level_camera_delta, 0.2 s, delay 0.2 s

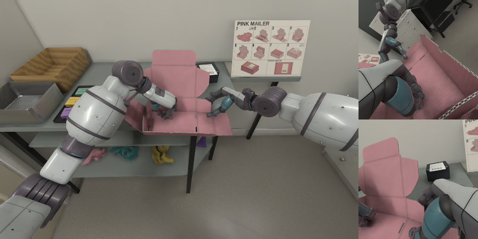R 134 489 547, -72 70 1, -3 -4 100, 49, tips 22 24 153, 30 93 155, 6 93 154. L -64 504 520, -3 97 24, -100 -4 2, 0, tips 20 -47 152, 30 -61 153, 6 -63 154. Base. Head 0 46. Camera 528, 0 72 70, 100 0 0

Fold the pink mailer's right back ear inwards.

R472486476509519483499t500499500i500498500m500500500 L497513499499500501500t500498499i500497501m500500500 B500500500 E500499
